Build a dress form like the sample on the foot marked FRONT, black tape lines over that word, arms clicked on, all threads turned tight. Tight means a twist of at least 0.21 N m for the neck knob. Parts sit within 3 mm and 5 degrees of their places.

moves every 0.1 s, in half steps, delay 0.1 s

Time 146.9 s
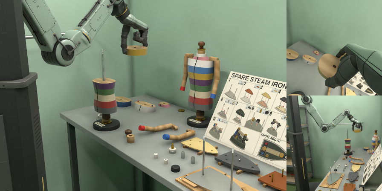C516 R485555659498600506583499555058t519504649i519609650m508554575r487552568e420548578

R426466467499490504500
R443472473497492503500
R459480482498494501500
R477490492
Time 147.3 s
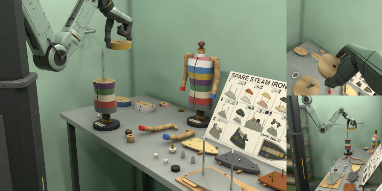C516 R471548653497600506580499560058t520504649i519609650m508554575r487552568e416550575

R494498499
hold
hold
hold
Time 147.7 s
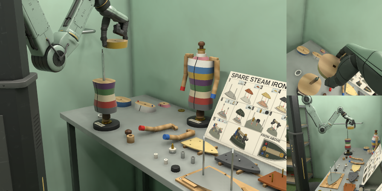C516 R469548652496600506579500561058t521504649i519609650m508554575r487552568e416550575

hold
hold
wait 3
R474498498
R450498494
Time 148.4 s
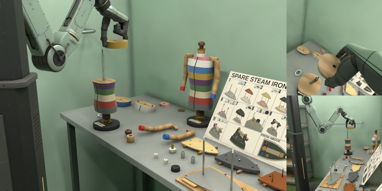C516 R467548652496600505579500561058t521504649i519609650m508554575r487552568e415551575

R442500494
R450502494498498500500
R464504497
R476506498t499518500
